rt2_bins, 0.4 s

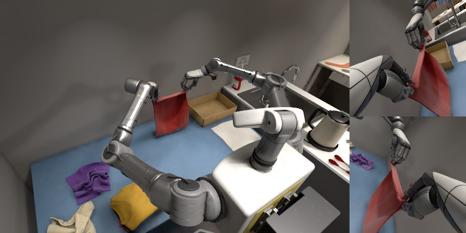R 766 -229 351, 13 22 -97, 49 84 26, 1, tips 18 48 132, 26 65 136, 7 65 136, -12 57 131. L 765 0 353, 14 -23 -96, -49 83 -26, 0, tips 18 -45 133, 27 -59 136, 7 -58 135, -12 -52 132. Base. Camera -120 446 1081, 63 -42 -66, -52 -85 5

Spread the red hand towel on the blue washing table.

0 86 128 92 126 129 128 255 128 128 128 128 128 128 128 128 128 128 128 128 86 128 91 130 128 128 255 128 128 128 128 128 128 128 128 128 128 128 128 128 128 128
